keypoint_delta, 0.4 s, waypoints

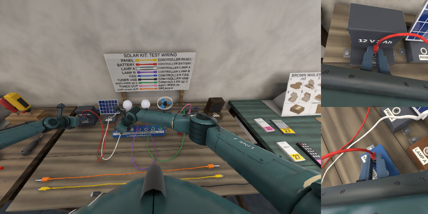R -251 515 390, -63 76 18, 28 0 96, 10. L -498 516 470, 9 64 77, 99 0 -12, 10. Base. Camera 570, 0 66 75, 100 0 0

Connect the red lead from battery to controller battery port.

R498515501505502507499502488 L499515501490502499510502497 B500500500
